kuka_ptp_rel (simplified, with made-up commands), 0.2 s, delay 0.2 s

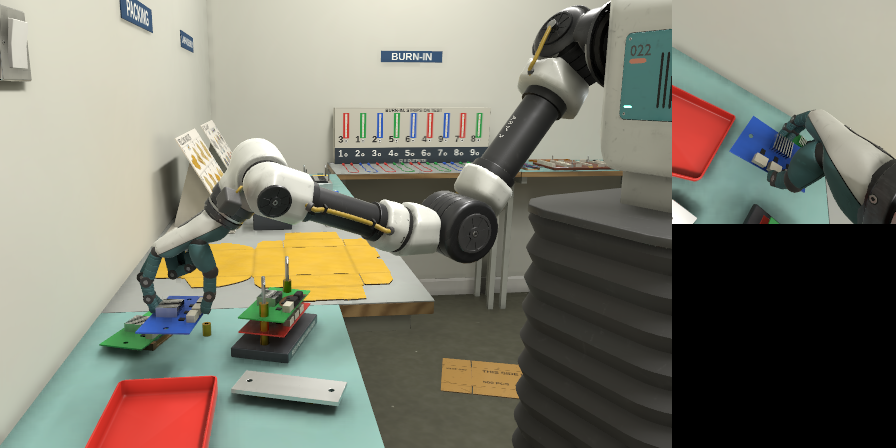R joints 34 2 78 -16 -74 27, 617 -299 896, 5 -3 -100, 88 -47 6, 55, tips 15 12 124, 24 82 126, 7 82 126, -10 42 56, -22 42 51. Torso joints 364. Base. Camera 757 500 1190, -42 -88 -22, -90 43 0

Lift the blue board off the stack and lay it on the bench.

PTP_REL {A1 -0.62, A2 0.00, A3 -2.88, A4 -0.12, A5 3.63, A6 0.74}
GRIP(40.4)
